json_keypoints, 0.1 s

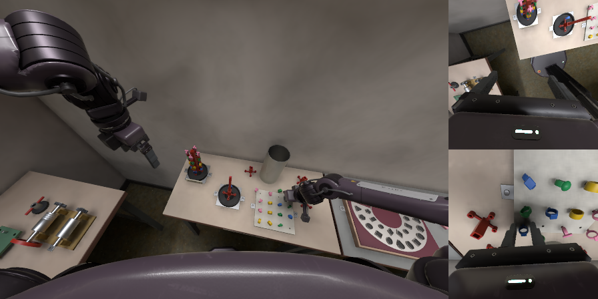R 395 -329 27, 26 -1 -97, 6 100 1, 29. L 394 240 405, 0 0 -100, -50 -87 0, 110. Base. Camera 131 -2 756, 62 -1 -78, -2 -100 0
{"right": {"points": [364.2, -327.4, 142.8, 393.4, -352.9, 26.6, 396.2, -304.1, 26.9]}, "left": {"points": [393.8, 239.5, 524.6, 361.2, 183.7, 404.4, 426.1, 296.3, 404.8]}, "base": [0.0, 0.0, 0.000]}

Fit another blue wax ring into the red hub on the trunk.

{"right": {"points": [364.3, -327.2, 143.0, 393.9, -348.6, 26.9, 396.3, -307.8, 27.1]}, "left": {"points": [394.0, 239.3, 524.5, 361.4, 183.5, 404.3, 426.3, 296.1, 404.7]}, "base": [0.1, 0.0, 0.000]}
